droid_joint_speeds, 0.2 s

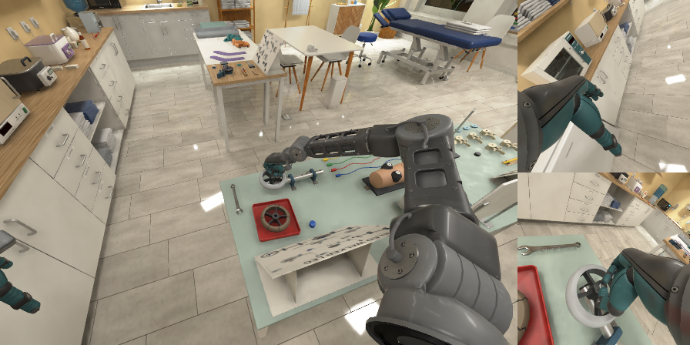R joints 19 94 -52 88 92 -21 6, 456 -630 95, -1 1 -100, 99 -14 -1, 3, tips 18 33 106, 19 58 108, 6 44 73, -10 40 65. L joints 81 25 -62 96 49 -97 58, 600 60 391, 0 0 -100, -100 0 0, 96, tips 15 12 123, 21 -106 124, 4 -106 125, -13 -107 122. Torso joints 521. Head -60 47. Camera 200 -69 766, 35 -59 -73, -86 -51 0

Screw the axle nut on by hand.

[0.00, 0.00, 0.00, 0.00, 0.00, 0.00, 0.00, 1.00, 0.000, 0.014, -0.006, 0.000, -0.018, -0.011, 0.000, 0.000, -0.005, 0.000, 0.000, -0.005, 0.00, 0.00, 0.00, 0.00, 0.00, 0.00, 0.00, 0.00, 0.000, 0.000, 0.000, 0.000, 0.000, 0.000, 0.000, 0.000, 0.000, 0.000, 0.000, 0.000, 0.000, 0.00, 0.00]
